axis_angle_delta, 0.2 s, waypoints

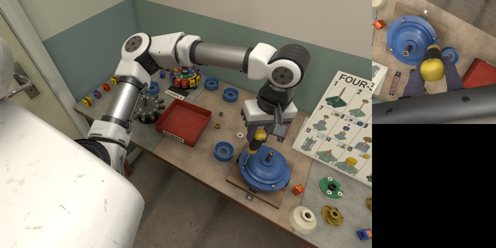R 584 -252 1037, -1 0 -100, -61 79 1, 30. Base. Camera 199 -266 1499, 54 34 -77, 53 -85 -1

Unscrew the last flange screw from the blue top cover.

position: 0.0 -0.1 0.0; rotation: 0.00 0.00 -1.00 27.0; gripper: 2.0
base: 0.0 0.0 0.0
